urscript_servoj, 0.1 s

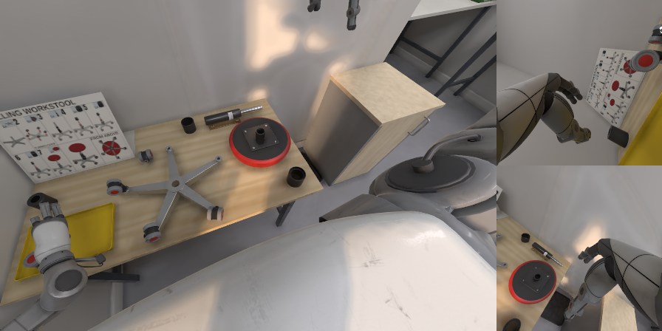R joints 43 96 -6 105 -88 88 -154, 507 -416 1250, 0 0 -100, 100 0 0, 104, tips 9 -10 133, 26 112 135, 7 113 135, -11 43 72. L joints 3 67 -57 102 -71 -69 102, 524 458 840, 73 55 -42, -64 31 -70, 64, tips 12 -11 134, 25 -91 135, 7 -91 135, -11 -44 71. Torso joints 728. Base. Head -25 57. Camera 117 -29 1413, 49 -23 -84, -42 -91 0
servoj([0.7421, 1.6676, -0.1074, 1.8254, -1.5446, 1.5272, -2.6879]) # right
rq_move(0) # right
set_thumb([0.009, -0.010, 0.133]) # right
set_index([0.026, 0.112, 0.135]) # right
set_middle([0.007, 0.113, 0.135]) # right
set_ring([-0.011, 0.043, 0.072]) # right
servoj([0.0482, 1.1759, -0.9861, 1.7735, -1.2434, -1.2060, 1.7822]) # left
rq_move(98) # left
set_thumb([0.012, -0.011, 0.134]) # left
set_index([0.025, -0.091, 0.135]) # left
set_middle([0.007, -0.091, 0.135]) # left
set_ring([-0.011, -0.044, 0.071]) # left
set_torso([0.728])
set_base([0.000, 0.000, 0.0000])
set_head([-0.4311, 0.9983])

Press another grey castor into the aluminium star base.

set_ring([-0.012, 0.043, 0.072]) # right
servoj([0.0093, 1.1753, -0.9352, 1.8156, -1.1308, -1.2326, 1.8175]) # left
rq_move(99) # left
set_base([0.000, 0.000, -0.0002])
